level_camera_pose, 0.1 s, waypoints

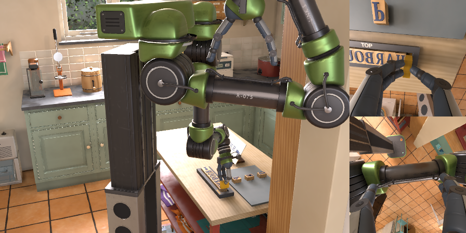R 156 157 857, 0 100 0, 96 0 -27, 126, tips 0 -75 146, 12 74 147, -12 74 147. L 233 892 1576, 1 100 3, 33 3 -94, 9, tips 0 13 144, 12 -14 146, -12 -14 146. Base. Camera 1791, 0 33 94, 100 1 0
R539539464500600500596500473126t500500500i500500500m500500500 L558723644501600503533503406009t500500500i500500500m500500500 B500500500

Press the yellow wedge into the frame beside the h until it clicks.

L558723644500600503534503406000t500474485i500524488m500523488 B501500500
